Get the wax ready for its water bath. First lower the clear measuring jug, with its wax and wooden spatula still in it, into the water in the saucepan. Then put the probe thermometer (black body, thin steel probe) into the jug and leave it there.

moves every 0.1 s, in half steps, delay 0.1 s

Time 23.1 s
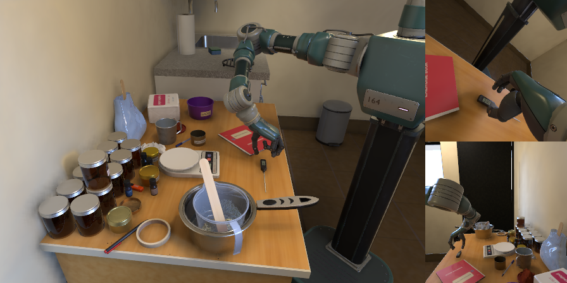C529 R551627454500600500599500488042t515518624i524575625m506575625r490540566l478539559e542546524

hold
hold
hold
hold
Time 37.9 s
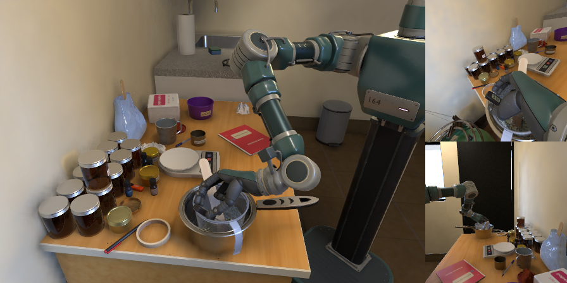C529 R501607366430561463450496587031t515524624i523571625m506570625r490541560l478539555e531537427

R534428517t500491500i501508500m500508500r500499505l500501503
R534404517t500486500i500513500m500513500l501500502
R527390513l501500501
R519388509i500506500l501499501e515414521
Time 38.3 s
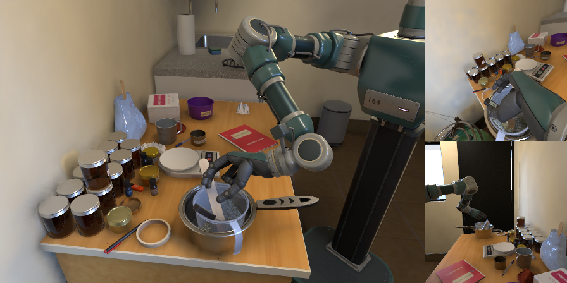C529 R507592370430561462450496587052t515514624i524581625m506580625r490540566l479539559e531526432

R514400504e521418515
R511422503e522432510
R507458502e514462506
Re506486500
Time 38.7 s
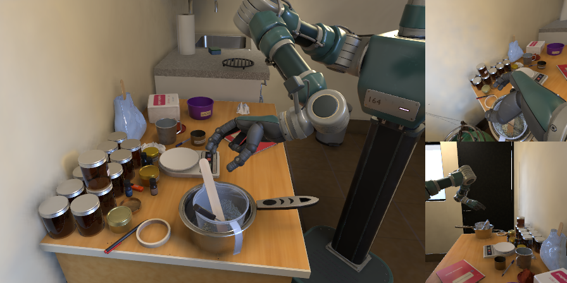C529 R510575371430561463450497587060t515509624i524584625m506584625r490540566l479539559e534513435

hold
hold
hold
hold
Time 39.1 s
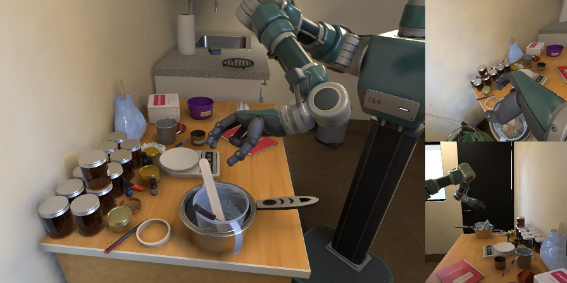C529 R510573371430561463451496587060t515509624i524584625m506584625r490540566l479539559e535511435

hold
hold
hold
hold
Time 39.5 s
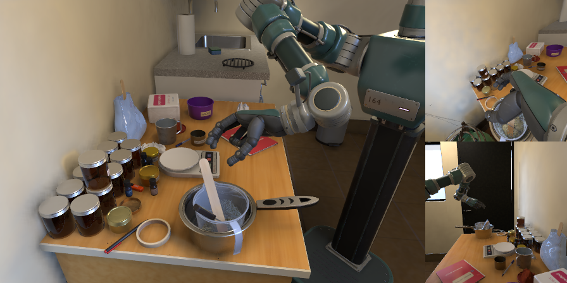C529 R510573371430561463451496587060t515509624i524584625m506584625r490540566l479539559e535511435

hold
hold
hold
hold
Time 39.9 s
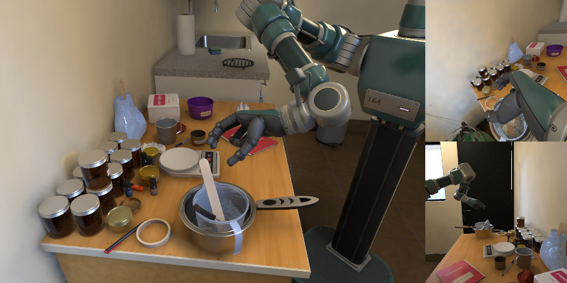C529 R510573371430561463451496587060t515509624i524584625m506584625r490540566l479539559e535511435

hold
hold
hold
hold
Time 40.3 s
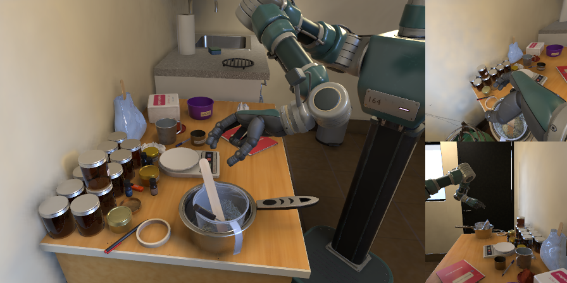C529 R510573371430561463451496587060t515509624i524584625m506584625r490540566l479539559e535511435

hold
hold
hold
hold
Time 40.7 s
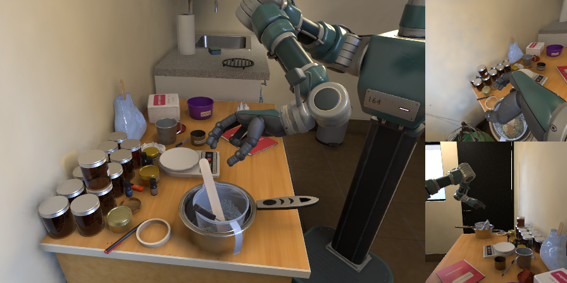C529 R510573371430561463451496587060t515509624i524584625m506584625r490540566l479539559e535511435

done
